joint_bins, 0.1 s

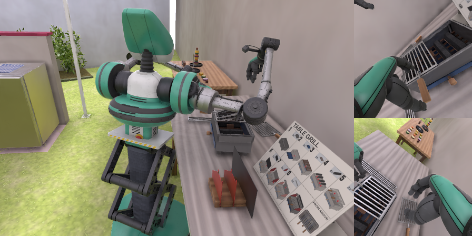R joints 137 102 -83 107 -73 99 167, 345 -458 365, 1 0 -100, 91 42 0, 32, tips 15 23 124, 24 71 126, 6 71 125, -10 41 66, -21 40 60. L joints 115 2 -95 111 70 -49 53, 301 -239 196, 5 -10 -99, -36 93 -11, 83, tips 15 2 125, 24 -96 125, 6 -96 125, -10 -40 65, -22 -39 59. Torso joints 228. Base. Camera -859 -533 709, 82 34 -45, 39 -92 2

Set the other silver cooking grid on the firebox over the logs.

128 128 128 128 128 128 128 86 128 128 128 128 128 128 128 128 128 128 128 128 128 128 128 129 128 131 127 132 126 126 221 128 128 128 128 128 128 128 128 128 128 128 128 128 128 128 128 128 128 128
